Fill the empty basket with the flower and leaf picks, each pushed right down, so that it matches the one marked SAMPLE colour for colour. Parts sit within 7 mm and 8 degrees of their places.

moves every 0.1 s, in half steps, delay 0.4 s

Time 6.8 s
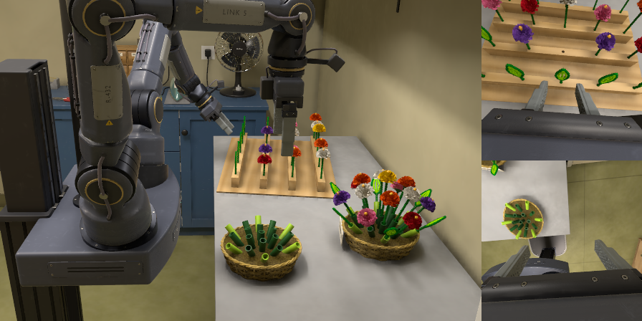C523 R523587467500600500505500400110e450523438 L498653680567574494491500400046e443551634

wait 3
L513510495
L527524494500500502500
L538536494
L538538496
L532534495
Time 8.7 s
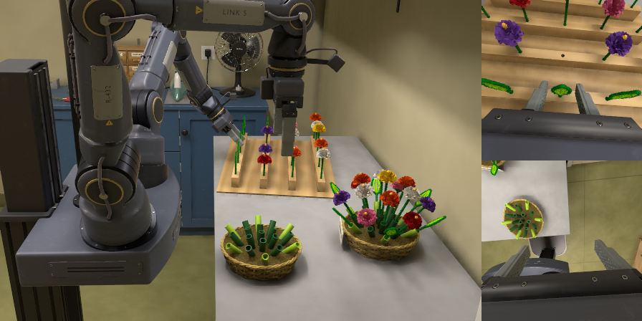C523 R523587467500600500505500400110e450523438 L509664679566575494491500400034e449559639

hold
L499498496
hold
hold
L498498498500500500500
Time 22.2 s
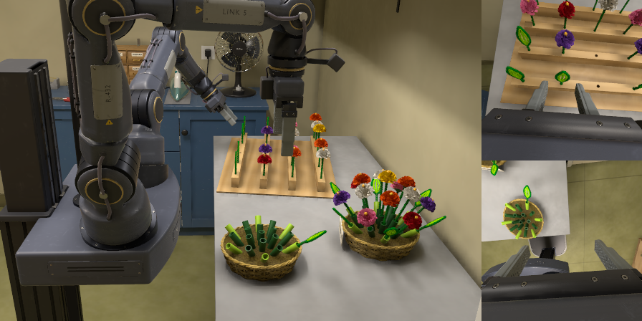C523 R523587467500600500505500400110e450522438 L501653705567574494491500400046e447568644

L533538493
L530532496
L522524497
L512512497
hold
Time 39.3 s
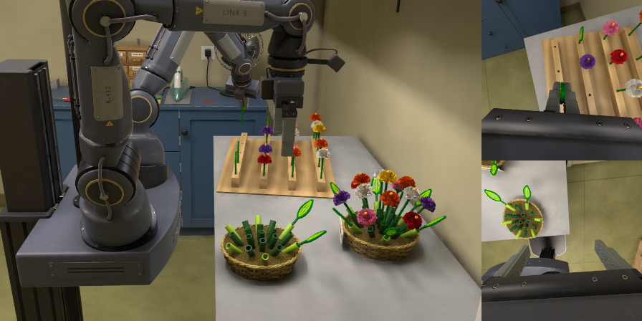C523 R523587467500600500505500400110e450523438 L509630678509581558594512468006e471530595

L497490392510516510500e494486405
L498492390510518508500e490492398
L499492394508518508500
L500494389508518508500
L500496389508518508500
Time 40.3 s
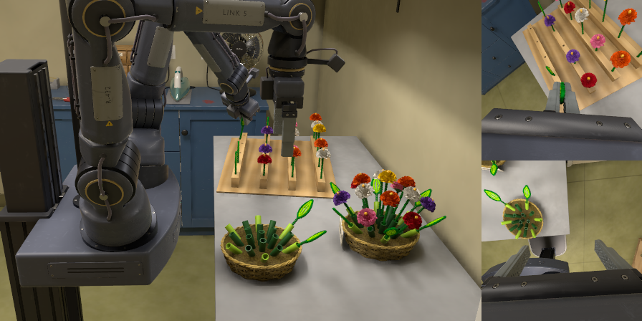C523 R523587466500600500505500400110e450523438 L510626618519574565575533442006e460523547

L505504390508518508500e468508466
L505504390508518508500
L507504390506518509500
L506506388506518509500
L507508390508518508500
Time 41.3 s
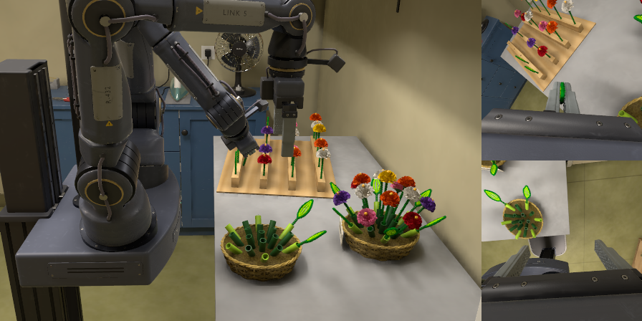C523 R523587466500600500505500400110e450523438 L512628558531566569545553428006e444530524

L509514392508518508500
L509514394508518508500
L510516395508518508500
L510516395508520508500
L511520393506520507500
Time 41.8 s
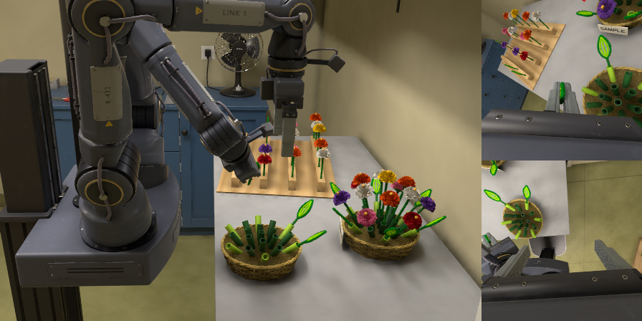C523 R523587466500600500505500400110e450523438 L515631531537564568530561426006e444535515

L512522395506516507500
L514524395505514505500
L514528397505512505500
L515538402503510503500
L515546419502508502500
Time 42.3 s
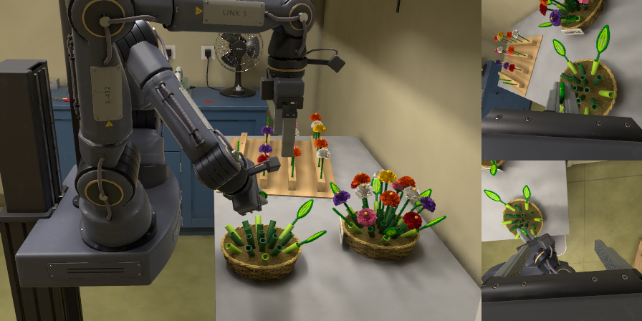C523 R523587466500600500505500400110e450523438 L519636498544562565512568428006e448550501

L511548459
L505544493
L501524506
hold
hold
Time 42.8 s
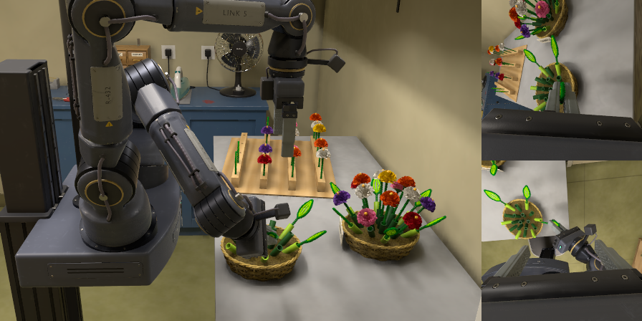C523 R523587466500600500505500400110e450523438 L523647476547561564504571430006e455570491

L498498502
hold
hold
L499498504
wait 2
L497500505
L494502510500502500500
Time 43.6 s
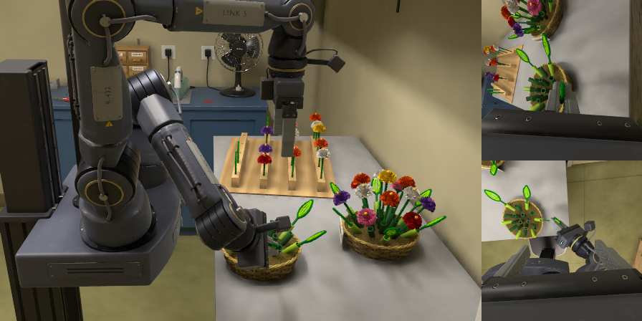C523 R523587466500600500505500400110e450523438 L523650476547561564504571430006e455571491

L493508516498504500500
L494514520
L495520526
L496524528
L498524527
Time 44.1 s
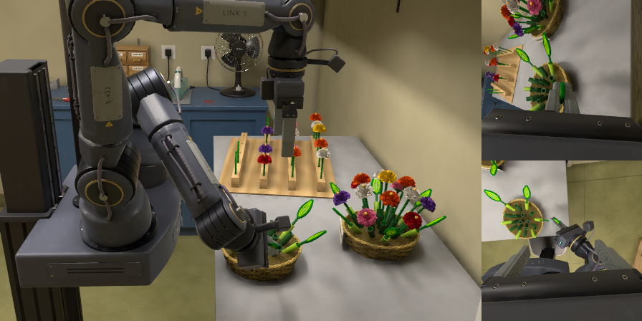C523 R523587466500600500505500400110e450523438 L523651477548561563503571430006e454570491

L497520523
L498516519
L496508511
hold
hold
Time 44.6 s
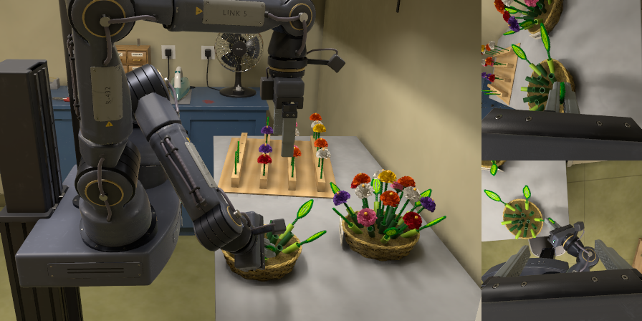C523 R523587466500600500505500400110e450523438 L522657484548561563503570429006e454570491

L498506500511500502500
L497508497521500502516
L498508498e514532491
hold
L497502503500500500500
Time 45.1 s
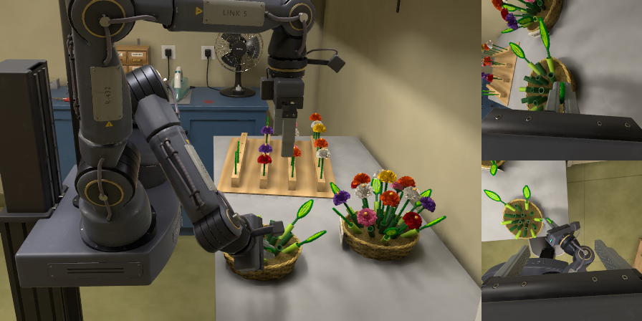C523 R523587466500600500505500400110e450523438 L522658485549561562503570429006e454570491

hold
hold
hold
hold
L489486486
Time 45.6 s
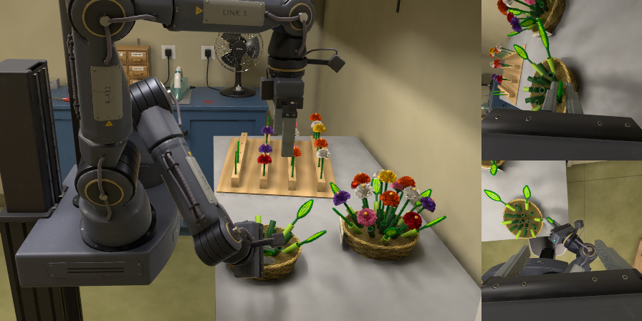C523 R523587466500600500505500400110e451522438 L522660485548555568502577436022e455575489

L477472470e496494501
L464454459e491484504
L457440464498498500540e490470508
L469432507496498501500e489436525
L490434556492498502500e491410541
L502446585486496503500
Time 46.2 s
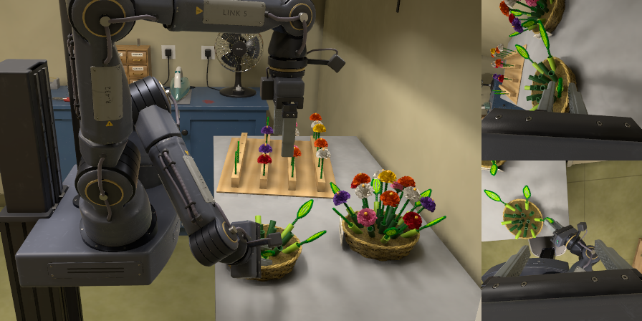C523 R523587466500600500505500400110e450523438 L520657481548555568502577436022e455574489

L511458596484494503500
L514468599482494504500
L516472603482494504500
L514478603483494506500
L514482601483494506500
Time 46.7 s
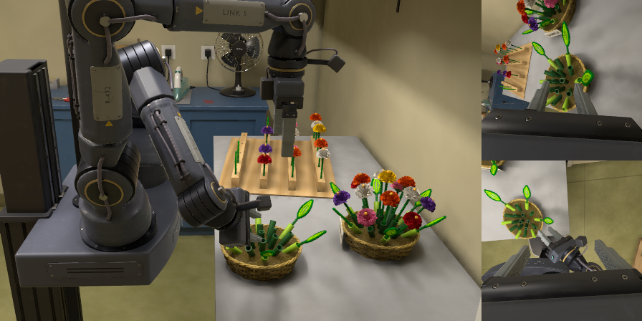C523 R523587466500600500505500400110e451522438 L515640489546561564502572430056e452551501

L513482604480494504500
L513484604480494504500
L510486602482494504500
L509488605482494504500
L506490603482494504500
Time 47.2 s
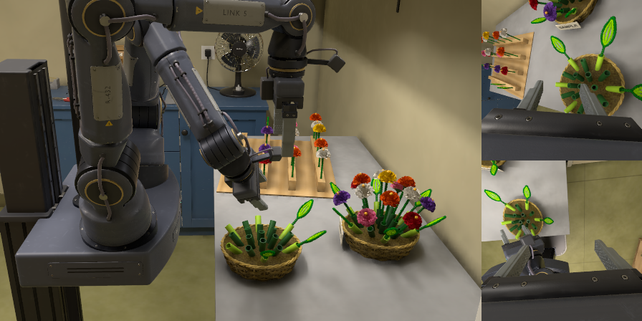C523 R523587466500600500505500400110e450522438 L519634517540573555503559419062e455532522

L506492603482494504500
L505494605482494504500
L502496604482494504500
L501496606482494504500
L498498605482494504500
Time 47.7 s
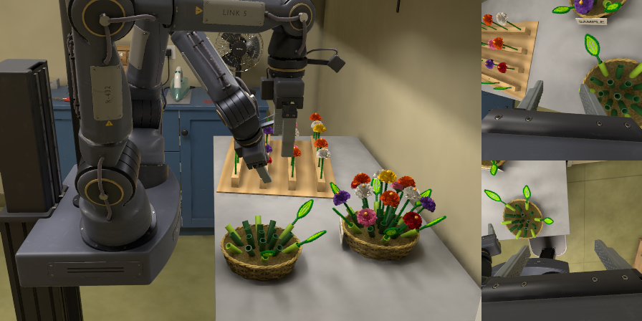C523 R523587466500600500505500400110e450522438 L522631545534584543506544410062e457522547

L498502603482494504500
L496504605482494504500
L496506601482494504500
L496508603482494504500
L496512601482496504500
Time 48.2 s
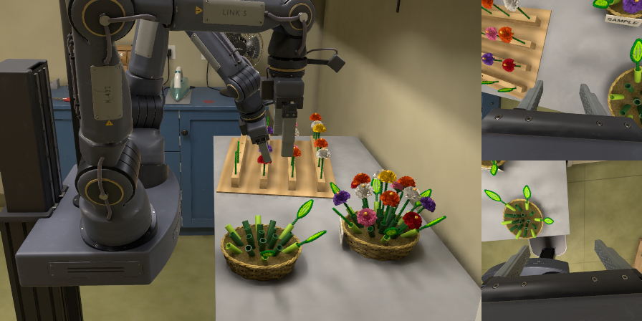C523 R523587466500600500505500400110e450522438 L523631573528591530509528404062e455519573

L496516603482496504500
L497522599484496503500
L498530601484496503500
L499542590488496503500
L503552579492498502500
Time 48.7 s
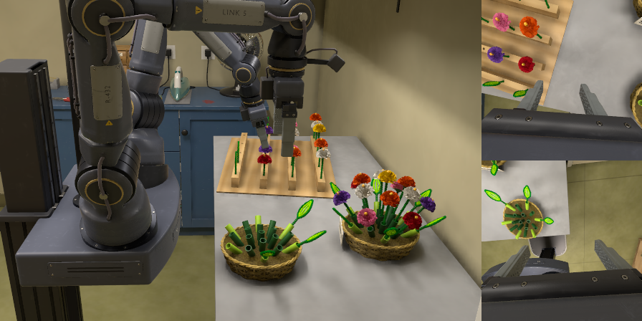C523 R523587467500600500505500400110e450522438 L522633601523596514513511402062e454522589

L506554554496498501500
L504546528
L502526510500500500500
hold
hold
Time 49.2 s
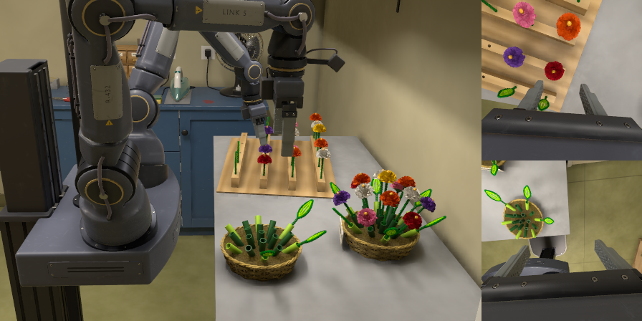C523 R523587467500600500505500400110e450522438 L523645625520598504517500401062e466530600

L498498498
hold
hold
L500500498
L499500496
hold
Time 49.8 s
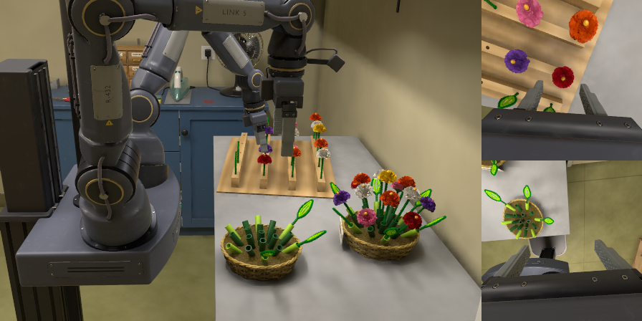C523 R523587467500600500505500400110e450522438 L524650628520598503517500401062e469531601

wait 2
L502516500
L508536498
L510550500
L510554500
L508546500
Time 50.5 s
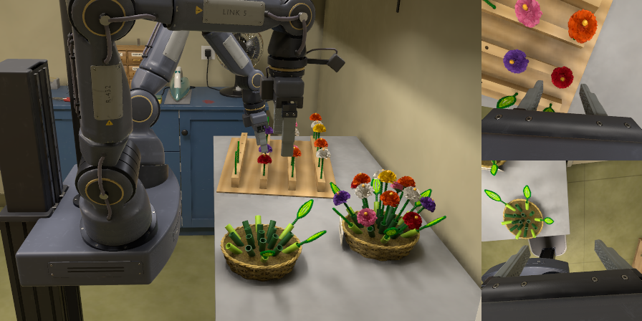C523 R523587467500600500505500400110e450522438 L524650627520598504517500401062e470532602

L504534501
L502518500
hold
hold
L498498500500500498460
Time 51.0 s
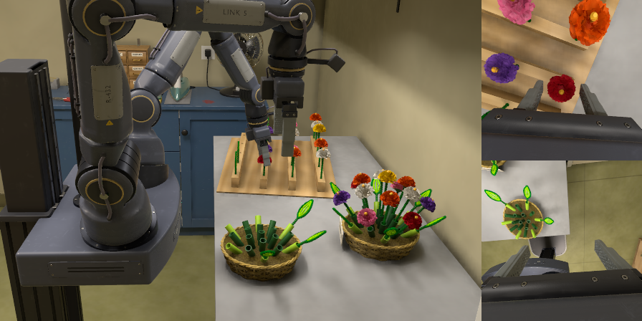C523 R523587467500600500505500400110e450522438 L527663627520598503517500401062e479540606

L498498500500500500460
L498498498500500500460
hold
L498498498500500500460
L498498500500500500490
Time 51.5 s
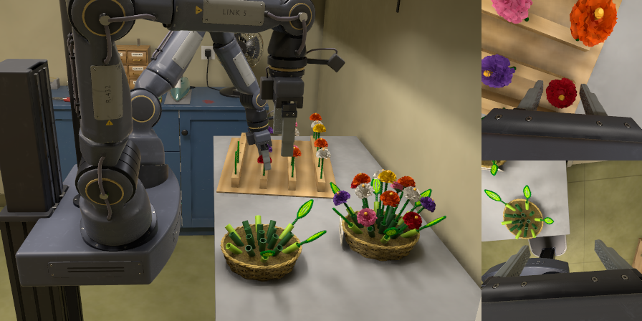C523 R523587467500600500505500400110e450522438 L527665627521598503517500401062e479541606

L498498500500500500490
L498498500500500500490
hold
hold
hold
hold
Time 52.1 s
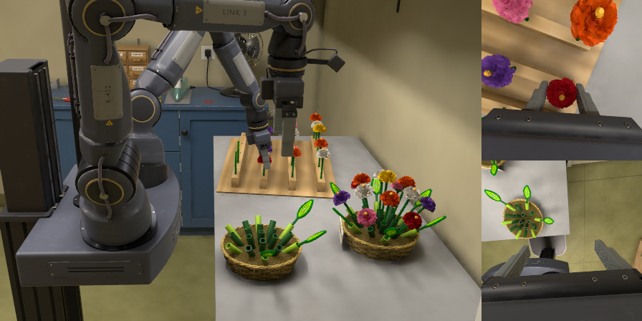C523 R523587467500600500505500400110e450522438 L527665627520598503517500401046e479540606

L498476498
L500452498
L500430492
L500420480500502500500
L502434444501510504500
L507452412502518508500
L509470402503526512500
L510480404501532514500
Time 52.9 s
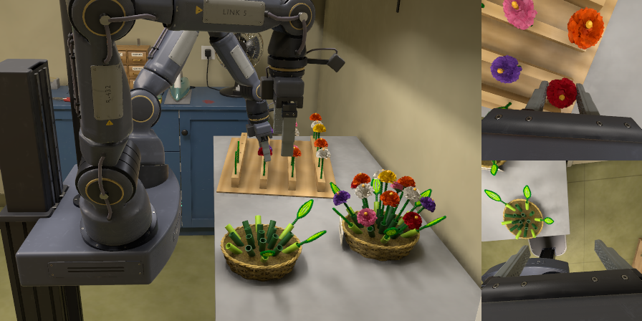C523 R523587467500600500505500400110e450522438 L528654626521598503517500401046e472533601

L511486410501534516500
L511486412501534516500e522500460
L510488408501536514500
L510490408503536514500
L509492410503534514500
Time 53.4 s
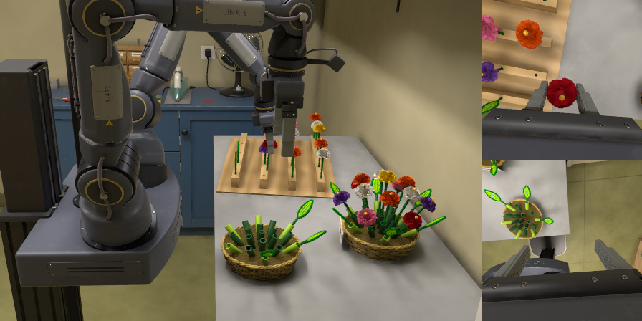C523 R523587467500600500505500400110e450522438 L530644606513599502498502400046e470528592

L508494408501534516500
L506494407501534516500
L507494408501534514500
L506496407501536514500
L504498407501536514500
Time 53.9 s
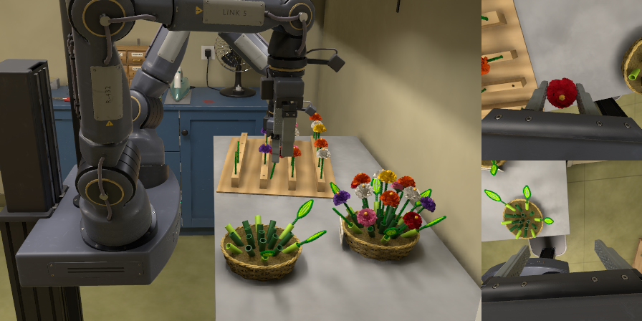C523 R523587467500600500505500400110e450523438 L533641579498600502462501407046e478529579

L504498407503534514500
L504498407503534516500
L502500407501534516500
L502500407501534514500
L502500405501534514500
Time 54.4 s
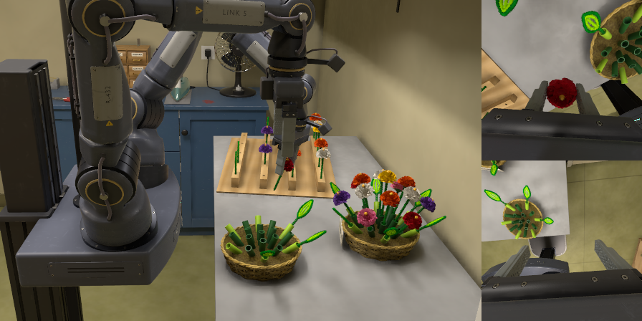C523 R523587467500600500505500400110e450523438 L535640553485599507434496425046e487534567

L500502406501534514500
L498504408501534514500
L498504408501536514500
L496506407503536514500
L494508407503532514500
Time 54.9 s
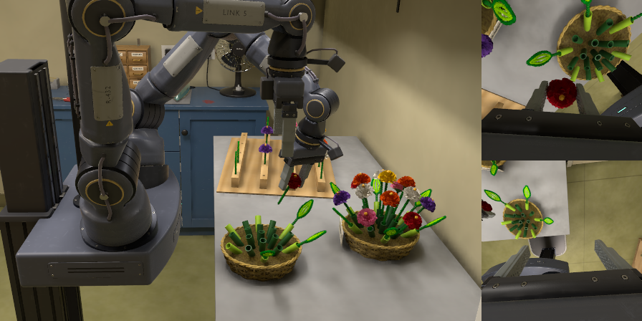C523 R523587466500600500505500400110e450523438 L537640527475595516415486450046e496544552

L495510403501528512500
L494514407500524510500
L490520428501514506500
L490524455500506502500
L491516479
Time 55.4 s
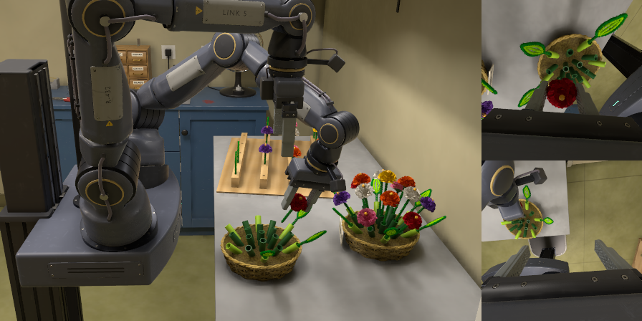C523 R523587466500600500505500400110e450523438 L536642501469591527406474478046e501561532

hold
L498498502
hold
hold
hold
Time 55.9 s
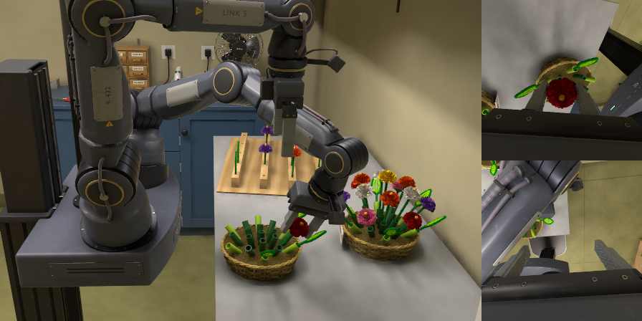C523 R523587466500600500505500400110e450523438 L535647487468589531405470487046e501571522

hold
L497498505
hold
hold
hold
L498508509
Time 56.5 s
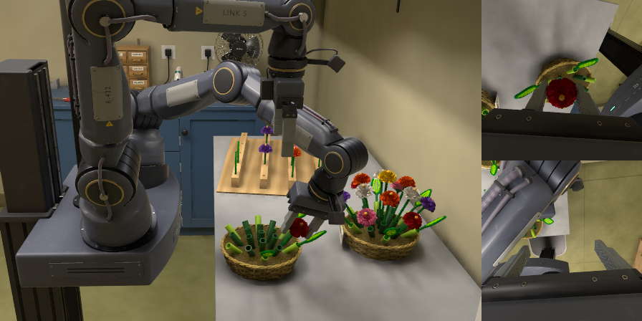C523 R523587466500600500505500400110e450523438 L535647487468590531405470487046e501571523

L495516515
L492522520
L490524519
L488526519
L486528519
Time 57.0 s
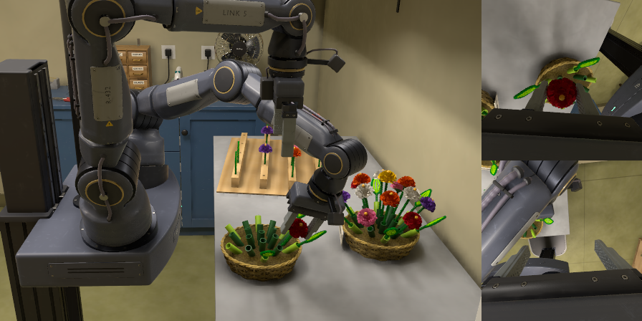C523 R523587466500600500505500400110e450523438 L535649489468590531405470487046e501570524

L488524519
L491518514
L494510510
L495506505
hold
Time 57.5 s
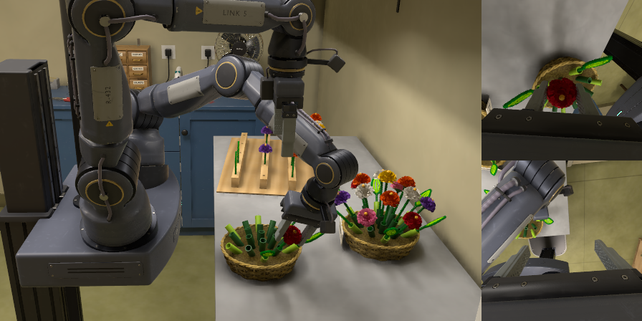C523 R523587466500600500505500400110e450523438 L532656493468590531405471487046e502568526

hold
L495506505500502500516
hold
L495506505500500500500
hold
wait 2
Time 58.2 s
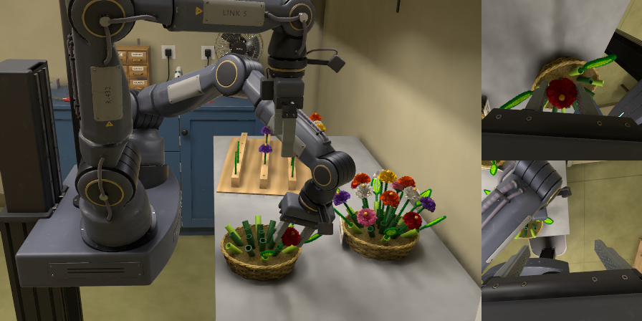C523 R523587466500600500505500400110e450523438 L532656494468590531405471488046e502568527

hold
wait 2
L505478495
L513458493
L516444509
L516442533500498498500
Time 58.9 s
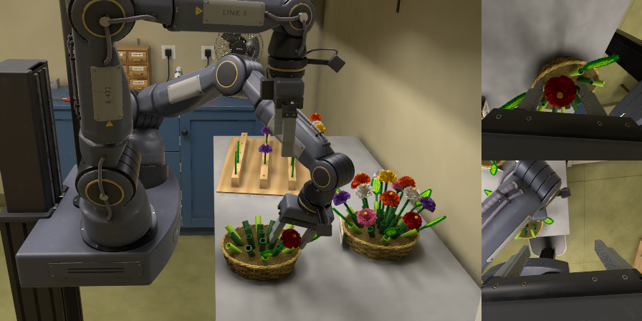C523 R523587466500600500505500400110e450523438 L531657494468590531405471488062e502568527

L511454567499492496500
L503472596501486494500e491434561
L497484607500480490500e484432569
L495486608499474488500e481438572
L496490603499470488500
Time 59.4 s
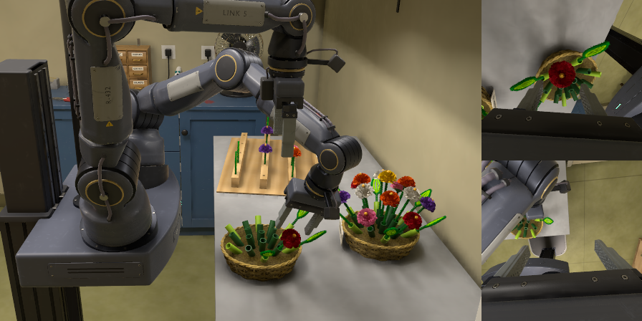C523 R523587466500600500505500400110e450523438 L535647496469590530405471487062e501564529

L496492601501468485500
L496492601500466484500
L495492599500468484500
L496494601500466484500
L495496599499466484500
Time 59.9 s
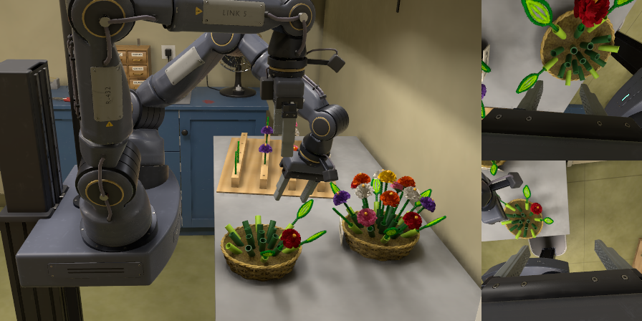C523 R523587466500600500505500400110e450523438 L535642526472593523408481465062e496544552

L495496599499468484500
L494496602500466484500
L494496602500466484500
L495496597501468485500
L495498597501468485500
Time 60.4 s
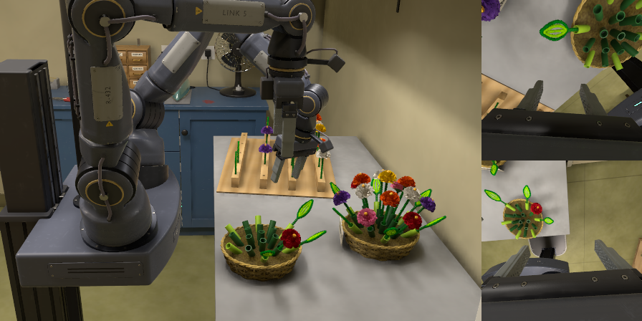C523 R523587466500600500505500400110e450523438 L534641553481597515422494438062e487535568

L495498599500466484500
L495498599500466484500
L495498599500468484500
L494500602500466484500
L495500599500466484500
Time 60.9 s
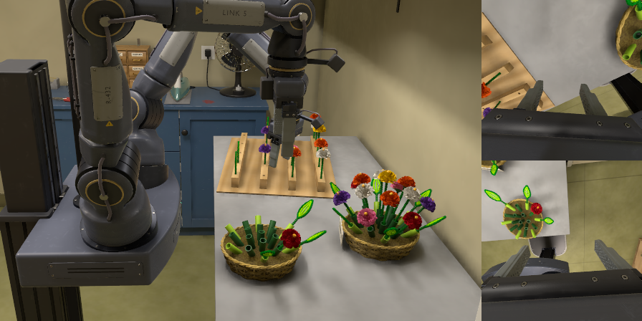C523 R523587466500600500505500400110e450523438 L533641580491599510445504416062e478530581

L495500597500468484500
L495500597500468484500
L495500599500466484500
L497500597500468484500
L495502597499468484500
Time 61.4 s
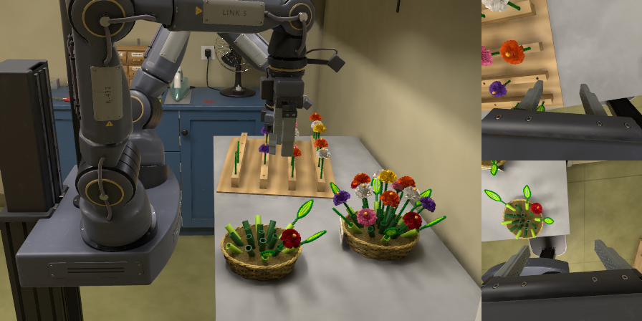C523 R523587467500600500505500400110e450523438 L532641607504599509475510404062e473529590

L495502597499466484500
L495502599500466484500
L495502599500466484500
L495504599500466484500
L495504597500468484500
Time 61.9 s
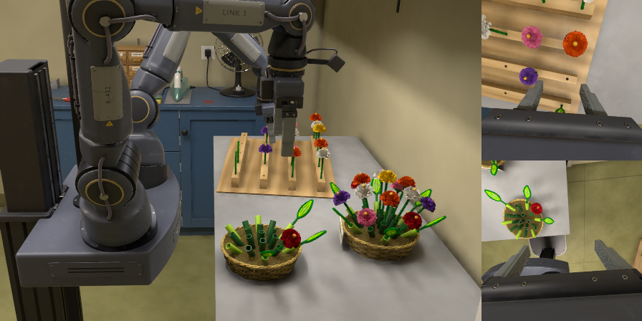C523 R523587467500600500505500400110e450523438 L531641634515598511508510401062e471532599

L495504597500468484500
L496506601500466484500
L498508603501468485500
L496510603501472487500e517542541
L496512603502480489500e516550546
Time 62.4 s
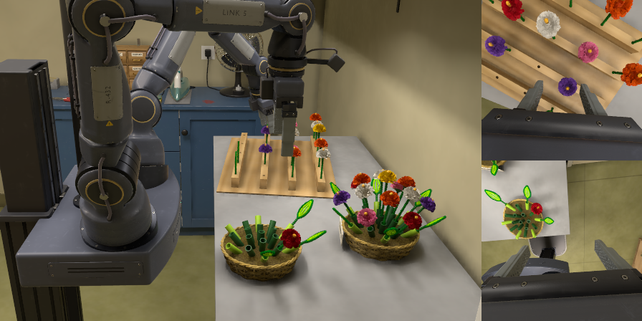C523 R523587467500600500505500400110e450523438 L530643661525595518540507408062e472538609

L499516597500486492500e515556548
L501520578501492494500
L503520551
L501512524
hold
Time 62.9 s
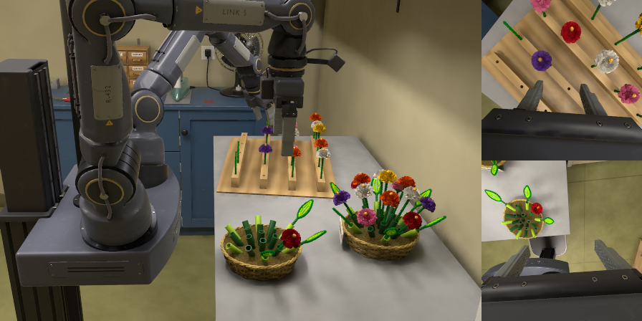C523 R523587467500600500505500400110e450522438 L530645687530592524561501421062e475548619

hold
hold
hold
hold
L499496496
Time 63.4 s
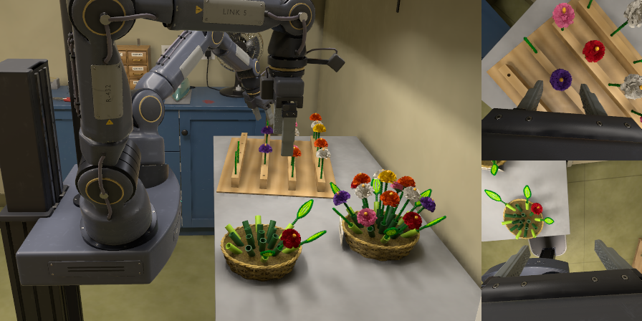C523 R523587467500600500505500400110e450522438 L530650700532591526563500423062e477557626

L501496494
hold
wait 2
L499516504500498500500
L502534510
L507548513
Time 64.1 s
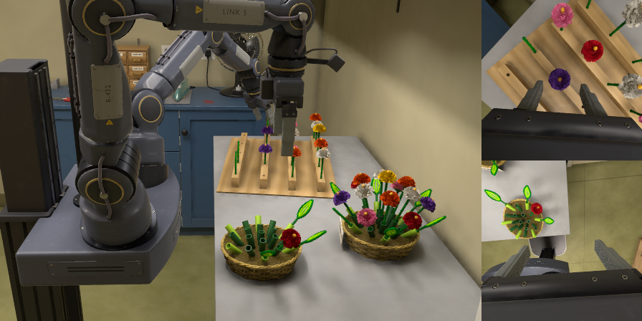C523 R523587467500600500505500400110e450522438 L531650699532591526564500423062e477557626

L513548513
L513542512
L510530508
L505516503
hold
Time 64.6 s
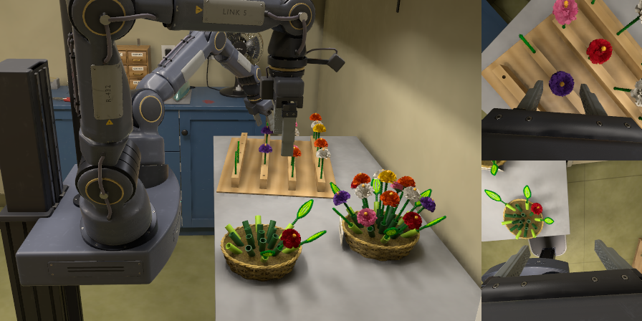C523 R523587467500600500505500400110e450522438 L533659702531591526564500423062e480565629

hold
L498496498500500500460
L498496498500500500460
L498498498500500500460
L500498498500500500460
L500498498500500500490
